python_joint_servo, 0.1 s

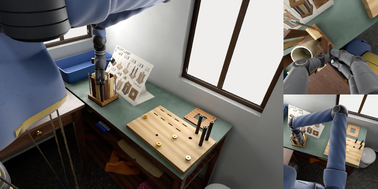R joints 92 4 -119 100 -61 -1 -33, 614 127 945, -5 -1 -100, -79 -62 4, 2, tips 0 -14 176, 15 9 177, -15 12 178. Torso joints 911. Camera -178 -670 1611, 70 44 -56, 56 -83 5
arm.servo_j([1.599, 0.068, -2.083, 1.747, -1.072, -0.014, -0.578])
arm.gripper.move(0.002)
arm.move_thumb(0.000, -0.014, 0.176)
arm.move_index(0.015, 0.009, 0.177)
arm.move_middle(-0.015, 0.012, 0.178)
torso.move(0.911)

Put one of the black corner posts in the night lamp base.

arm.gripper.move(0.009)
arm.move_thumb(0.000, -0.019, 0.175)
arm.move_index(0.015, 0.018, 0.177)
arm.move_middle(-0.015, 0.018, 0.177)
